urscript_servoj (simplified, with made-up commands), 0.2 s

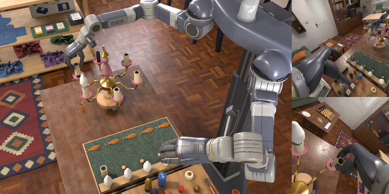R joints 67 83 -86 67 76 -55 10, 595 -478 220, 0 1 -100, 99 -16 0, 21, tips 15 29 124, 24 64 125, 6 66 125, -10 43 56, -22 42 51. L joints 50 71 -19 79 84 -111 -6, 486 309 432, -7 -41 -91, -85 50 -16, 96, tips 15 12 123, 21 -106 124, 4 -106 125, -13 -107 122, -28 -104 102. Torso joints 646. Base. Camera 830 738 1217, -32 -62 -72, -89 45 0
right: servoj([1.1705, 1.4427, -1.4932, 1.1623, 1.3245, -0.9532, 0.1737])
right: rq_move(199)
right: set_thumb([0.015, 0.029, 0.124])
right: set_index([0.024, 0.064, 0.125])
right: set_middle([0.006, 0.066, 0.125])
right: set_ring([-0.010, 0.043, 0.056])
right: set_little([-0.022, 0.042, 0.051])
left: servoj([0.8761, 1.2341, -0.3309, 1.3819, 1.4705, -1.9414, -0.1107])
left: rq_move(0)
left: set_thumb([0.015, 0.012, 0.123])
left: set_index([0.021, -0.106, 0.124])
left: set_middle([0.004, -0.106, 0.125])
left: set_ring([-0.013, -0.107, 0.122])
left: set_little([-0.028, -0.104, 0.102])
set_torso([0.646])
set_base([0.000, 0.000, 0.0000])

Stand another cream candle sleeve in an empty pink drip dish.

right: servoj([1.1696, 1.4131, -1.5156, 1.1554, 1.3053, -0.9188, 0.1749])
right: set_thumb([0.015, 0.028, 0.124])
right: set_index([0.024, 0.065, 0.125])
right: set_middle([0.006, 0.067, 0.125])
right: set_ring([-0.010, 0.042, 0.056])
right: set_little([-0.021, 0.041, 0.051])
left: servoj([0.8772, 1.2303, -0.3316, 1.3842, 1.4697, -1.9407, -0.1125])
set_torso([0.648])
set_base([0.000, 0.000, 0.0001])
